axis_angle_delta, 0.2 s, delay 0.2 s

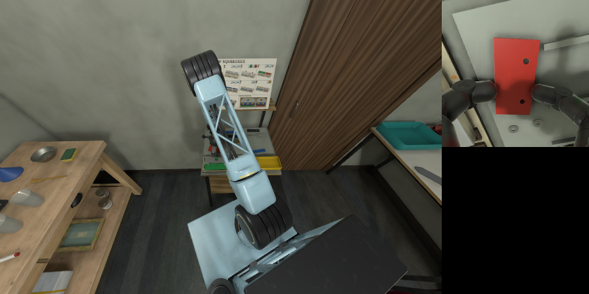R 670 -107 18, 5 -4 -100, 78 -62 6, 42, tips 0 -35 158, 30 119 161, 0 30 160, -30 120 161. Camera 9 170 935, 57 -27 -78, -43 -90 0

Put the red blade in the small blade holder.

position: -0.1 0.1 2.7; gripper: 2.8; thumb: 0.0 0.5 -0.2; index: 0.0 -1.0 0.7; middle: 0.0 -0.8 -0.2; ring: 0.0 -1.3 0.9
